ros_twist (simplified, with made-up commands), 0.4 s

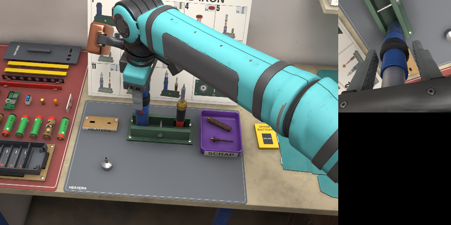R 793 30 140, 0 -1 -100, -62 78 0, 50. Camera 291 373 814, 49 -42 -77, -60 -80 5

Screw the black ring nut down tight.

twist: {linear: {x: 0.002, y: 0.000, z: 0.001}, angular: {x: 0.03, y: 0.00, z: 2.06}}
gripper: {position: 0.050}
